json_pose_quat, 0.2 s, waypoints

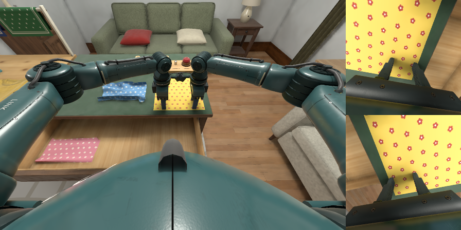R 530 -104 793, -1 1 -100, 100 0 -1, 49. L 528 43 793, 0 0 -100, -100 -1 0, 49. Base. Head 0 52. Camera 104 0 1239, 62 0 -79, 0 -100 0
{"right": {"position": [0.530, -0.104, 0.793], "rotation": [0.005, -0.707, -0.707, 0.001], "gripper": 0.049}, "left": {"position": [0.528, 0.043, 0.793], "rotation": [0.000, -0.711, 0.703, 0.003], "gripper": 0.049}, "base": [0.000, 0.000, 0.000], "head": [-0.001, 0.908]}

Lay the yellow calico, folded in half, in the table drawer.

{"right": {"position": [0.517, -0.104, 0.790], "rotation": [0.002, -0.707, -0.707, -0.001]}, "left": {"position": [0.515, 0.043, 0.790], "rotation": [0.003, -0.711, 0.703, 0.001]}}
